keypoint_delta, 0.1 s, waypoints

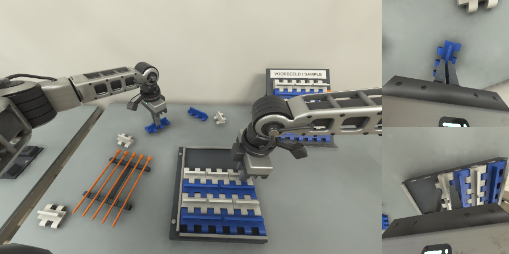R 146 383 202, 0 100 0, -3 0 -100, 21. L -142 415 445, -1 100 0, -68 -1 74, 5. Base. Head 10 45. Camera 452, 0 71 71, 100 0 0

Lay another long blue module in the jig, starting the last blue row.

R503470515498500500499500500 L509474490505500497499500503 B500500500
